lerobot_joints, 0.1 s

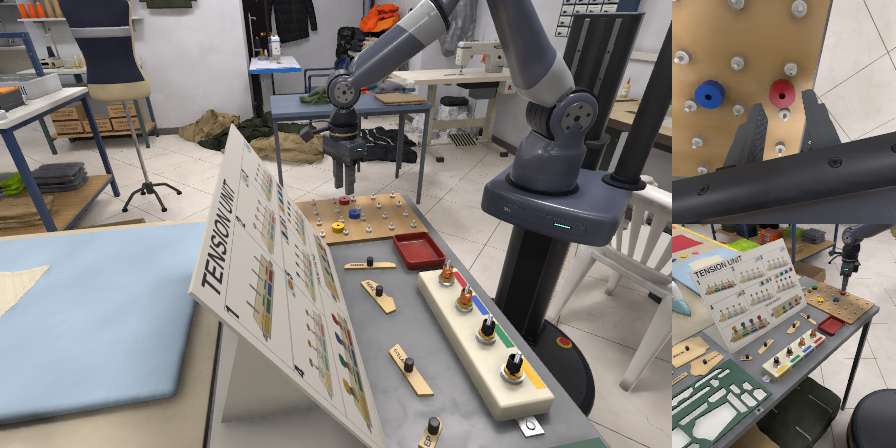R joints 45 44 81 0 55 -30, 404 -346 53, -1 0 -100, -26 -97 0, 35. Torso joints 520. Base. Camera 1023 185 419, -64 -58 -50, -66 75 -2
{"j1.pos": 45.0, "j2.pos": 44.2, "j3.pos": 81.3, "j4.pos": -0.4, "j5.pos": 54.9, "j6.pos": -29.8, "grip.pos": 32, "t1.pos": 519.6, "forward.pos": 0.0, "left.pos": 0.0, "turn_left.pos": 0.0}

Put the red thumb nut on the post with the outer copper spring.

{"j1.pos": 44.8, "j2.pos": 44.2, "j3.pos": 81.6, "j4.pos": -0.4, "j5.pos": 54.7, "j6.pos": -29.6, "grip.pos": 32, "t1.pos": 519.6, "forward.pos": 0.1, "left.pos": 0.1, "turn_left.pos": 0.0}
